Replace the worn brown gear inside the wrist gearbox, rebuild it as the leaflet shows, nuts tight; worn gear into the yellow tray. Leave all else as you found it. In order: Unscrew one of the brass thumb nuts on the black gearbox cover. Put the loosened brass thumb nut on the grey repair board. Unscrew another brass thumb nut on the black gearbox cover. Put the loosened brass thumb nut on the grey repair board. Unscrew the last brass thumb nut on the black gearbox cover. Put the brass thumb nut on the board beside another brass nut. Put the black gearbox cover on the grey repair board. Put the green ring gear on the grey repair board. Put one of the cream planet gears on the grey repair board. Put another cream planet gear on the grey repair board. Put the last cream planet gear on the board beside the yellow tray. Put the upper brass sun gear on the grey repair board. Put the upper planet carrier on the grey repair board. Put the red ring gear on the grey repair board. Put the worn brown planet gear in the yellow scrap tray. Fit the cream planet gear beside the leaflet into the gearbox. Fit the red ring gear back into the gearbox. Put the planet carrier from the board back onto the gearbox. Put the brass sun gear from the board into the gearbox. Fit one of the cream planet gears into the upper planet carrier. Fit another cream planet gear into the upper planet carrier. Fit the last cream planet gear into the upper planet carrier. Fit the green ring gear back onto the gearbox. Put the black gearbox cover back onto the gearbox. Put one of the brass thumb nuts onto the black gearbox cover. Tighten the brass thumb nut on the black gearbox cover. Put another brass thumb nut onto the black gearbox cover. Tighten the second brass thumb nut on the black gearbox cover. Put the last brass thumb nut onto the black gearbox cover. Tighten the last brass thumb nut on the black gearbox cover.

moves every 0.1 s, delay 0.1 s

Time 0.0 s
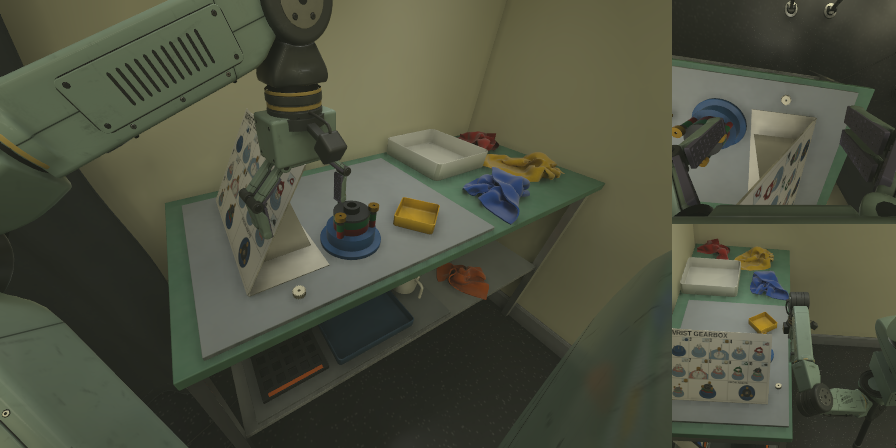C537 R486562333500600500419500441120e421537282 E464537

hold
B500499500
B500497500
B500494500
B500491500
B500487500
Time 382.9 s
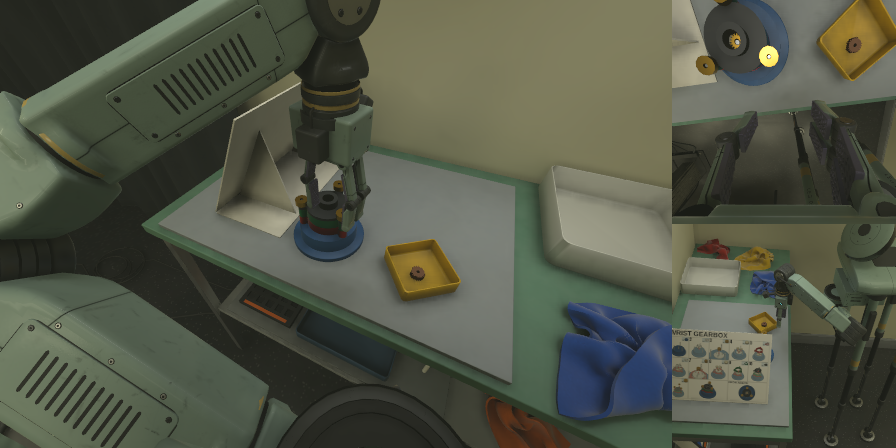C545 R496571328500600500583500444060e428546281 E518545

hold
hold
hold
hold
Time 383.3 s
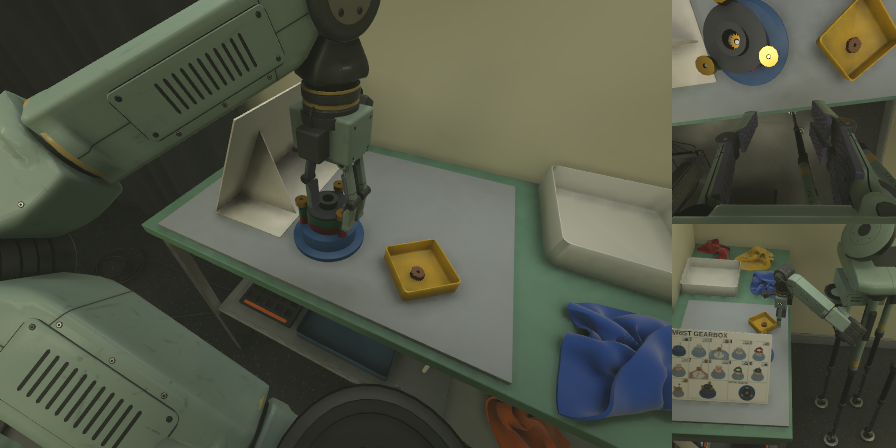C545 R496571328500600500583500444060e428546281 E518545

hold
hold
hold
hold
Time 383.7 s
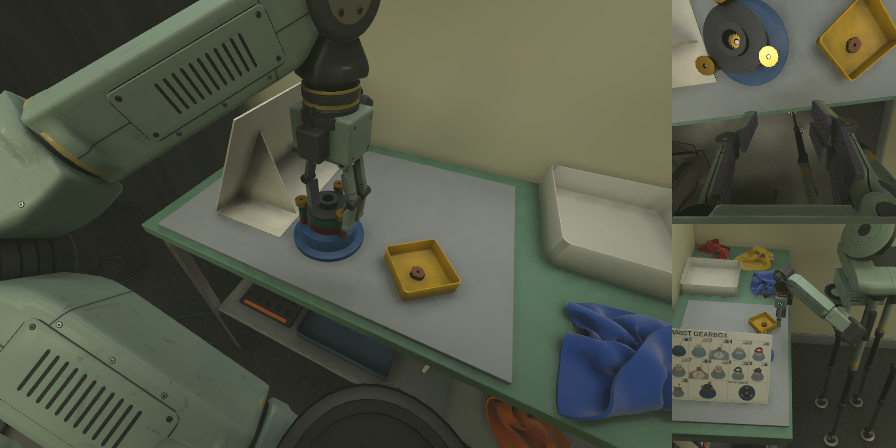C545 R496571328500600500583500444060e428546281 E518545

done
